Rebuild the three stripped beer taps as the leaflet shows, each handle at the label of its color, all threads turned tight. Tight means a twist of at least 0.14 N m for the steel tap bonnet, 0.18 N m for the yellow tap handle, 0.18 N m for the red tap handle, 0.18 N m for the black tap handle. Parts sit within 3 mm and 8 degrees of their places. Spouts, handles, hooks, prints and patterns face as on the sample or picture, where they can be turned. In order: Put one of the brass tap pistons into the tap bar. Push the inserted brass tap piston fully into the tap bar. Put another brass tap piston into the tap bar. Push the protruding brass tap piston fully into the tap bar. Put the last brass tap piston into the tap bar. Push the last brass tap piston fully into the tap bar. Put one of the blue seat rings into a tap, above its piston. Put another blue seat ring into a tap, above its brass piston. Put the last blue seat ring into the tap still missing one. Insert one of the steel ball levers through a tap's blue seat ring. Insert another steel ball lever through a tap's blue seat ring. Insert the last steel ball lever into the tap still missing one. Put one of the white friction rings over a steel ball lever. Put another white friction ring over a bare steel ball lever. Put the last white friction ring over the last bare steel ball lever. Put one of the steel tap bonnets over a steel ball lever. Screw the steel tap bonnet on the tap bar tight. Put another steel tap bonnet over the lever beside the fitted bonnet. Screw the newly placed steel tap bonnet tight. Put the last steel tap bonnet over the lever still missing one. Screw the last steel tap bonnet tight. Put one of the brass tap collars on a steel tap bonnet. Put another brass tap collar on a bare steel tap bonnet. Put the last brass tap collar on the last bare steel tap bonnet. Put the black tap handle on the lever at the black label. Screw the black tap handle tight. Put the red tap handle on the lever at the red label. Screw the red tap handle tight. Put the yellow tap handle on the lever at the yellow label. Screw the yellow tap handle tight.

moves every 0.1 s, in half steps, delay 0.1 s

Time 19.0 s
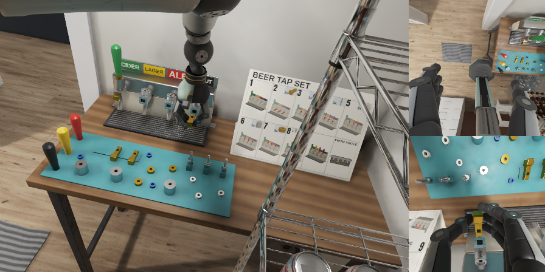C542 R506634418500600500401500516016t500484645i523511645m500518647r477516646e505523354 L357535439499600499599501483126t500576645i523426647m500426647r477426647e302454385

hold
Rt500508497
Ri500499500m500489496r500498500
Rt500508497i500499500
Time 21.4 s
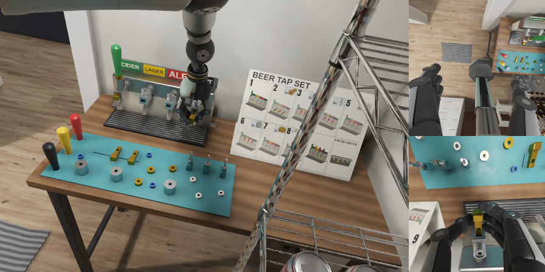C542 R507635425500600504401500515015t500485645i523510645m500518647r477516646e501524358 L357535439499600499599501483126t500576645i523426647m500426647r477426647e302454385

R494494481t500505498i500501500r500499500
R494492474t500504498m500492497
R494488474m500492498r500501500
R494490481t500504499i500501501
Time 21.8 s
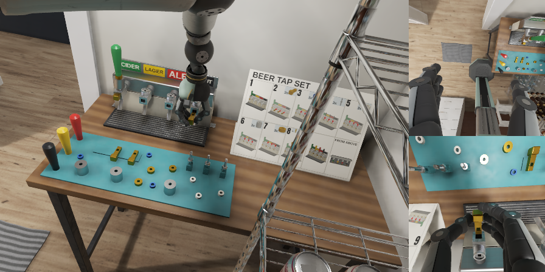C542 R506635422501600505401500515016t500484645i523511645m500517647r477515646e505522354 L357535439499600499599501483126t500576645i523426647m500426647r477426647e302454385

R497494491t500505498r500499499
Rt500506498i500499500m500491497r500498499
hold
Ri500499499
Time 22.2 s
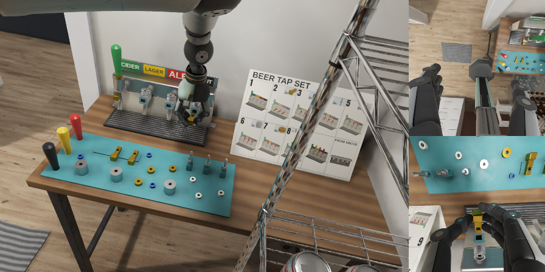C542 R506634420501600505401500515016t500484645i523511646m500517647r477515645e505522353 L357535439499600499599501483126t500576645i523426647m500426647r477426647e302454385

Rr500499500
hold
hold
R497496498
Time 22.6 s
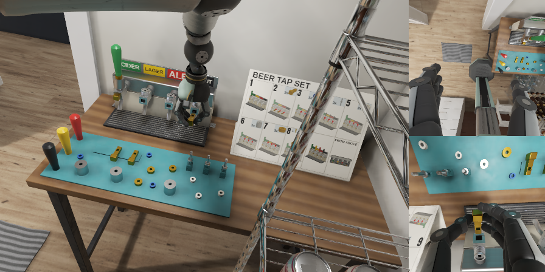C542 R506634420501600505401500515016t500484645i523510645m500517647r477515646e505522353 L357535439499600499599501483126t500576645i523426647m500426647r477426647e302454385

hold
R493498485
R486498464
R468502454
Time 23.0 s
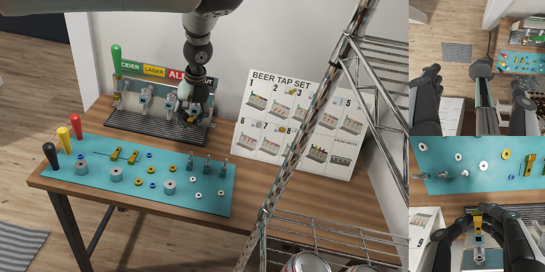C542 R505634418501600505401500515016t500484645i523510645m500517647r477515646e506522352 L357535439499600499599501483126t500576645i523426647m500426647r477426647e302454384

R445506460499500502500
R424512473
R415514483497502501500e487504523
R411514488
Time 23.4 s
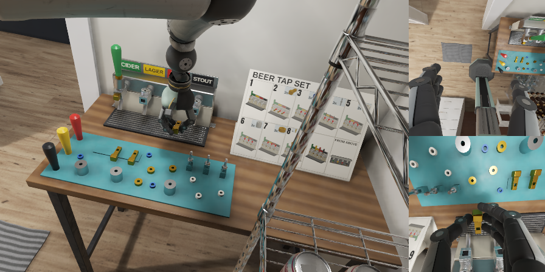C542 R490637411500600504401499515016t500484645i523510645m500517647r477515646e507523349 L357535439499600499599501483126t500576645i523426647m500426647r477426647e302454384

R414514487
R414516485
R416514484497500501500
R416514484
